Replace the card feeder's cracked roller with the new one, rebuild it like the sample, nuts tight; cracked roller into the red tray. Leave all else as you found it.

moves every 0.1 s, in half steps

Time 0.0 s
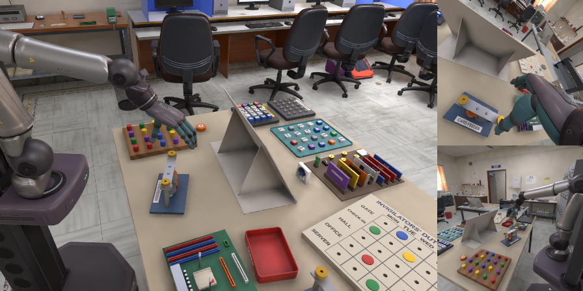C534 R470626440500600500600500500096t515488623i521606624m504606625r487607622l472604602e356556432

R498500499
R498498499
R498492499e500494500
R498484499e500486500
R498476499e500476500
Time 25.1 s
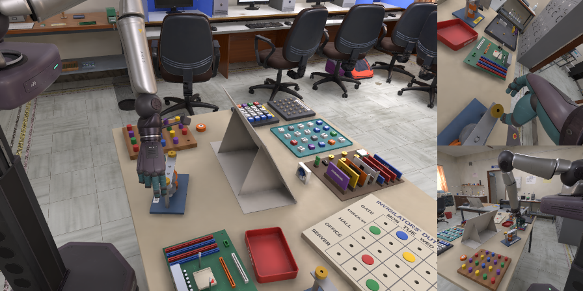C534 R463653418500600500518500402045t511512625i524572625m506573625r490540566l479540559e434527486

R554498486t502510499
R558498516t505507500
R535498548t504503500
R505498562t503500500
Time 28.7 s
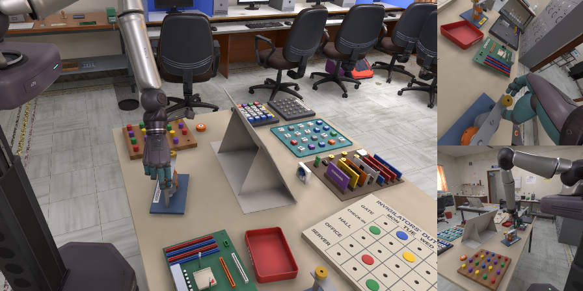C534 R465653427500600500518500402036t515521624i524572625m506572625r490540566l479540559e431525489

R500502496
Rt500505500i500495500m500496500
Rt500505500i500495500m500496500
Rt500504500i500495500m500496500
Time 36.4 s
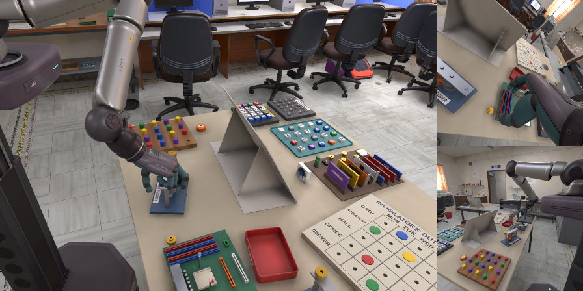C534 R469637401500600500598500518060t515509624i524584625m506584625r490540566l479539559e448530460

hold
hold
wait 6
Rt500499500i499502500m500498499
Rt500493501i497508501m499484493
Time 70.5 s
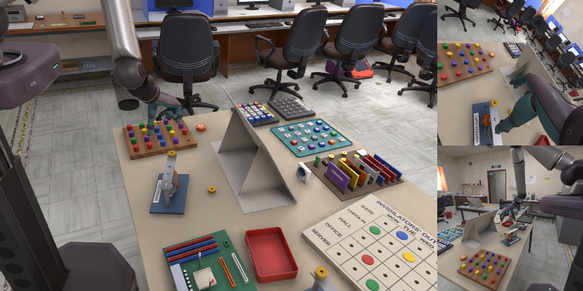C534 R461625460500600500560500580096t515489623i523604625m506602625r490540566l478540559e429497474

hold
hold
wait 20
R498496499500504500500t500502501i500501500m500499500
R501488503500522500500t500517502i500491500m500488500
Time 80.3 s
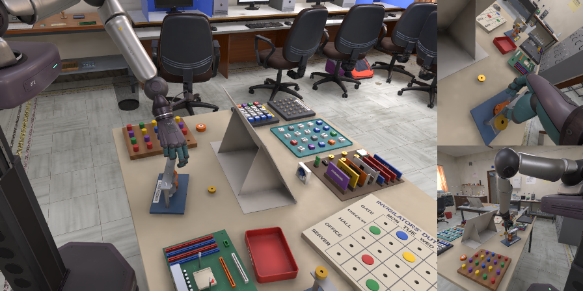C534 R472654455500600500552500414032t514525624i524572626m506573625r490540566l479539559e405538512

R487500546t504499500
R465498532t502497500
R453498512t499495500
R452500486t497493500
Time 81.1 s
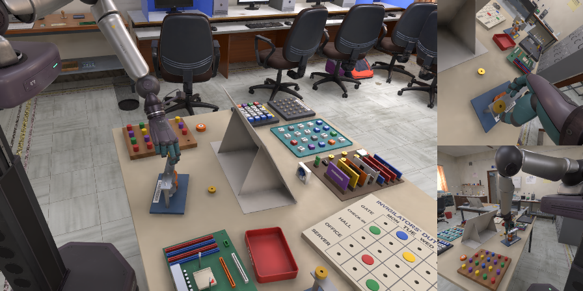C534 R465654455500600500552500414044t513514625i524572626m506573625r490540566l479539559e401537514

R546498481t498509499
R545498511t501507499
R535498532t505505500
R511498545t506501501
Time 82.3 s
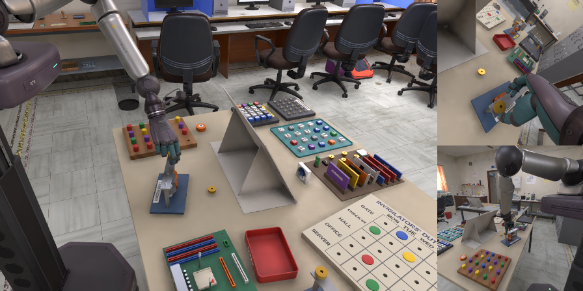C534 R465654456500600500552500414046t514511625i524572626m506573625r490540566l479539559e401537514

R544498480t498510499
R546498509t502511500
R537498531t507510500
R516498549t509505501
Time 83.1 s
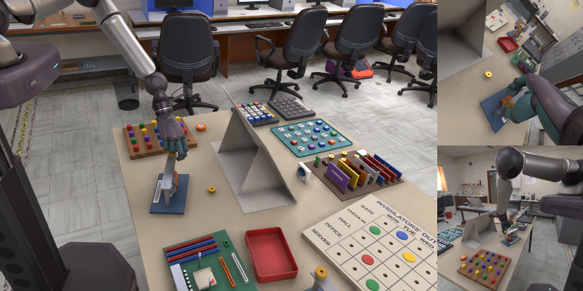C534 R468653463500600500552500414033t518524624i524572626m506573625r490540566l479539559e397539516

Rt497497500
hold
hold
Rt499500500
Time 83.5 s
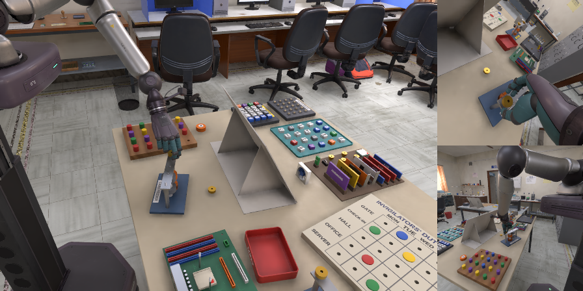C534 R465653463500600500551500414036t516521624i524572626m506573625r490540566l479539559e395538517

hold
hold
R495498474
R492498452
R500498438
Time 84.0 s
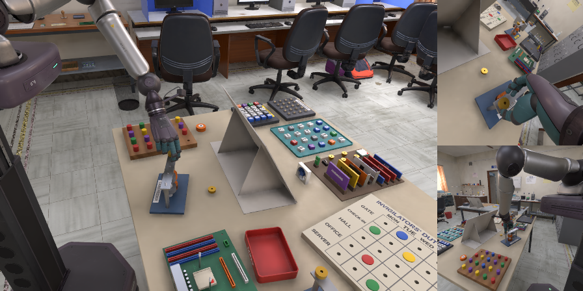C534 R465653459500600500552500414040t515518625i524572626m506573625r490540566l479539559e397538516

R513498443
R533498459
R545498483t502507499
R547498511t504507499
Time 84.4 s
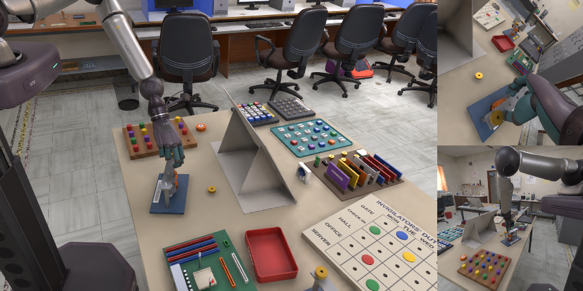C534 R469653452500600500552500414036t511521624i524572626m506573625r490540566l479539559e405537512

R537498533t506505500
R512498547t506501501
R489500547t504499501
R465498532t502497501
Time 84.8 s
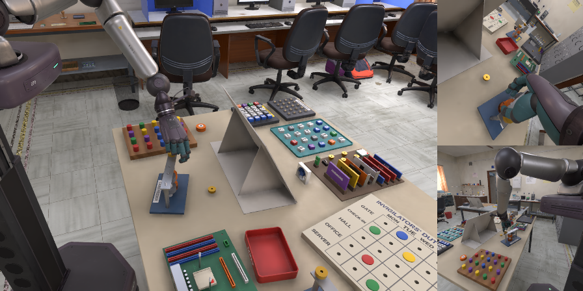C534 R472653460500600500552500414031t519527624i524572626m506573625r490540566l479539559e402539514

R453500512t500496501
R452500486t497494501
R460500464t494494500
R481498448t491497500
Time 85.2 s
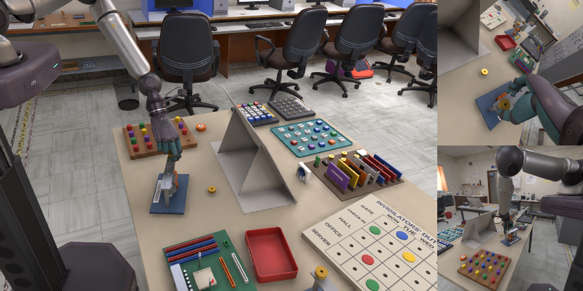C534 R465653459500600500552500414042t520515625i524572626m506573625r490540566l479539559e398537515

R506498445t491503499
R533498459t494507499
R546498479t498509499
R548498509t502507499
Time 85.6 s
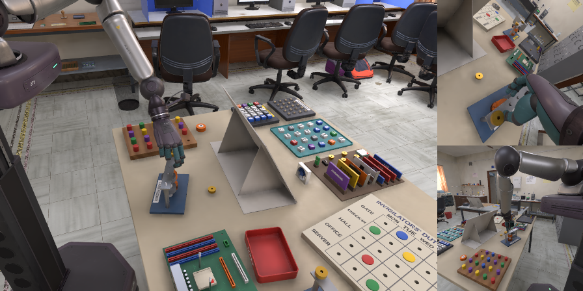C534 R470653453500600500552500414036t509521624i524572626m506573625r490540566l479539559e405536512

R537498533
R511498545t505501500
R486498548
R463500531t503496501
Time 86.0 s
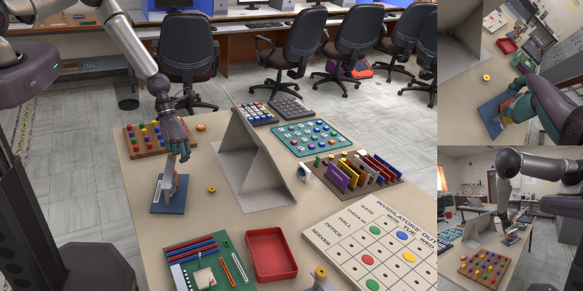C534 R472653460500600500552500414028t517529623i524572626m506573625r490540566l479539559e402539514

R450500513t501492502
R448500485t498491502
R457500462t495491502
R480500445t492496500
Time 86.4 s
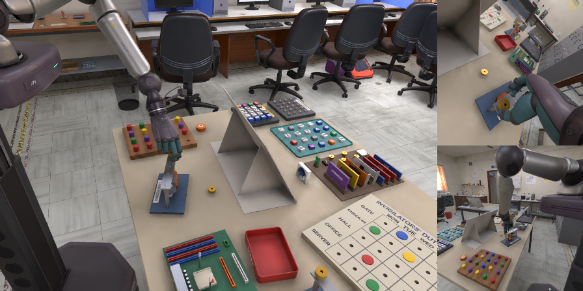C534 R465653459500600500552500414043t519515625i524572626m506573625r490540566l479539559e398537515

R506498445t492501500
R533498459t495506499
R546498479t499508499
R546498509t502508499
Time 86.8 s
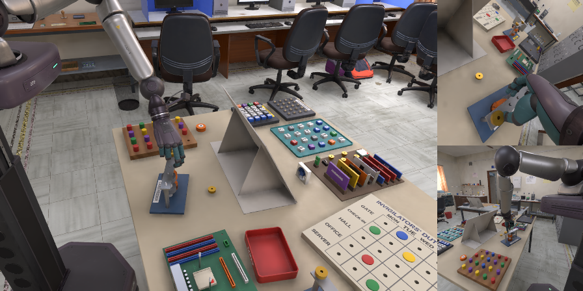C534 R470653453500600500552500414038t508519624i524572626m506573625r490540566l479539559e405536512

R535498532t505506500
R515498551t507503500
R490500556t507498501
R461500541t504496501
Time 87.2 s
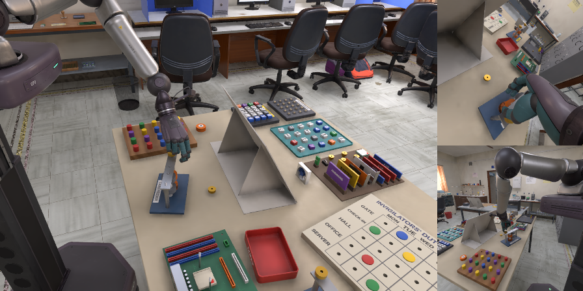C534 R472653461500600500552500414033t516524624i524572626m506573625r490540566l479539559e402539514

R444498524t502496501
R452498508500500500500t499497500
hold
hold
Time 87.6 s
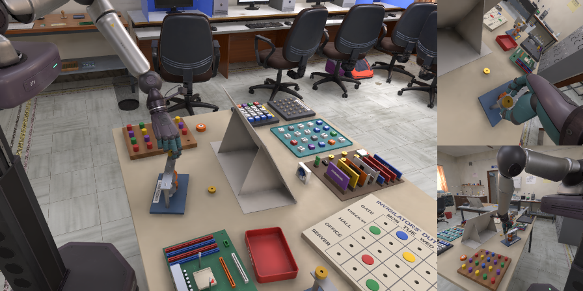C534 R465653463500600500552500414036t516521624i524572626m506573625r490540566l479539559e395538516

Rt499500500
hold
hold
R496498499
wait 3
R499500497t500505500i500494500m500495500
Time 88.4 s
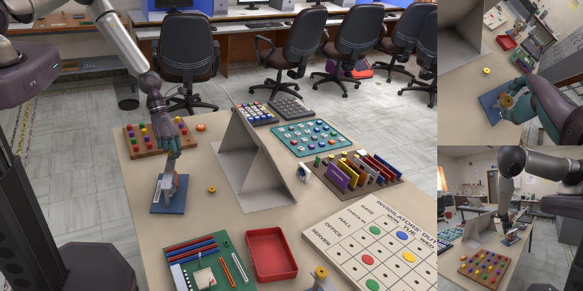C534 R465653463500600500552500414036t515521624i524572626m506573625r490540566l479539559e395538516

R500502496
Ri500494500m500495500
Rt500504500i500494500m500495500
Rt500504500i500494500m500495500
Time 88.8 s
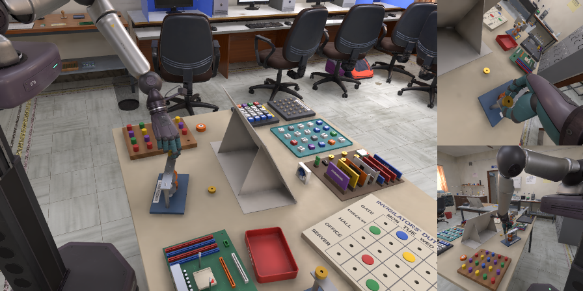C534 R465653463500600500552500414024t515526624i524565626m506566625r490540566l479539559e395538516

R499498497500498500500t500504500i500494500m500495500
R499498497500486500500t500501500i500498500m500499500
R499498497500470500500t500506499i499497499m500498499
R497500497500448500500t501512497i499495498m500496498r500500497l501500498
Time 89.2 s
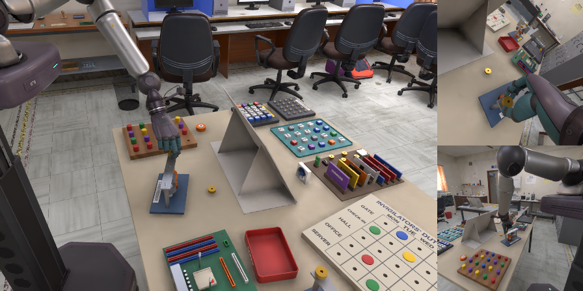C534 R465653463500600500558500418022t515526625i524562626m507564625r490540566l479539559e396537516

R497500497500426500500t501514496i499494498m499495498
R500498496500402500500i499494498r500500497l501501497
R501498498500384500500t500514496i499493498m500494498r500500497l501500497
R501498498500372500500e617468416
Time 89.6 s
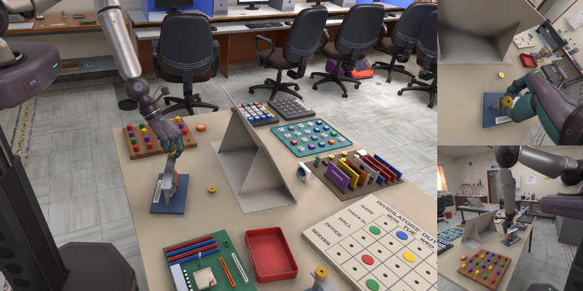C534 R466653463500600499590500457020t516527624i524561625m506563625r490540562l479539556e411527508

R497498501503368499500r500500497l500500498e602496423
R496498500504368501500
R496498500504368501500m499496499r500501497l500500498e571532441
R496498500502368501500
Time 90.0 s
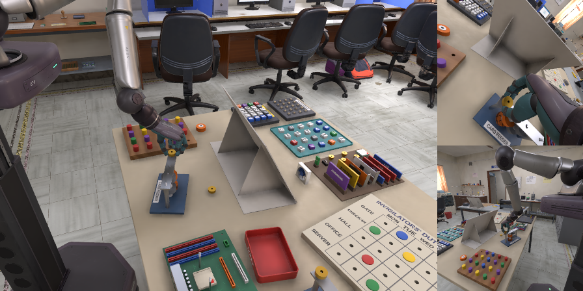C534 R466653463500600499594500533020t516527624i524561625m506562625r490540559l479539554e426528496

R496498499502366501500l500501498e544552463
R496498499502366501500
R497498497502366501500r499501499e526560478
R497500497502368501500
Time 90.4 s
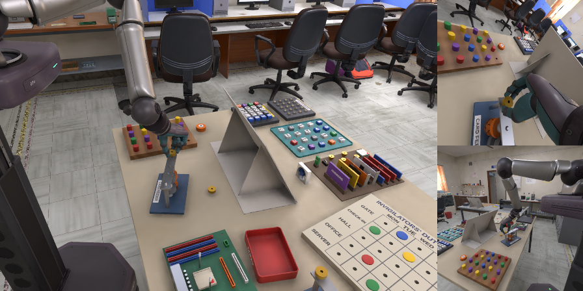C534 R465653464501600500544500590019t515527624i524561625m506562625r490541557l479540552e432536490

R497500497499370502500r500501499l500501499
R497498497499382502500e500552500
R497498497500400500500
R497498497500426500500r499502499l500501500
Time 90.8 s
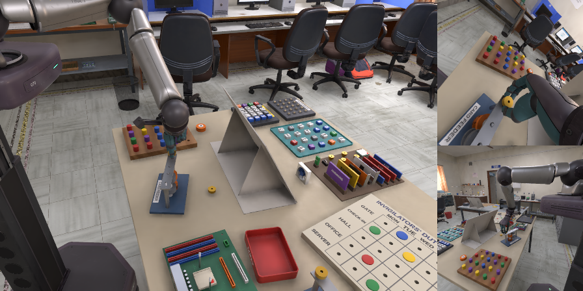C534 R465653463500600500475500597019t515527624i524561626m506563625r490542556l478541551e433545489

R499498497500448500500
R499500497500470500500
hold
hold
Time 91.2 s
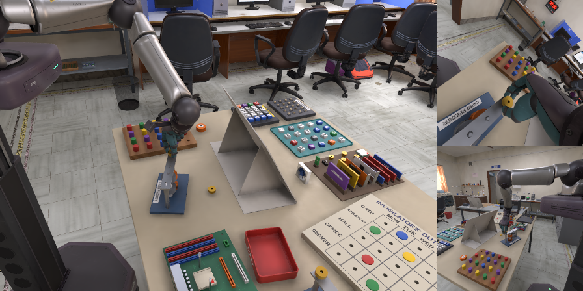C534 R465653463500600500453500588019t515527624i524561626m506563625r489543556l478542551e433548490

hold
R499498497
R499494497
R498488499
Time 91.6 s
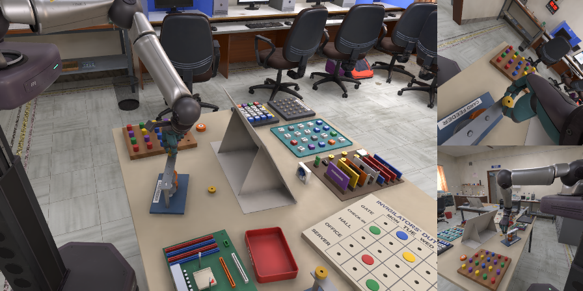C534 R465653463500600500453500588019t515528624i524561626m506563626r489543556l478542551e433548490

R498484499
R498484499
Rm500494497
R497494497
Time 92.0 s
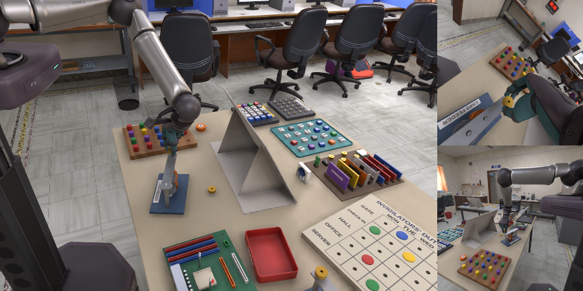C534 R465651463500600500453500588019t515528624i524561626m506563625r489543556l478542551e432546490

hold
hold
hold
R492490510500518500500
R483482523500540500500
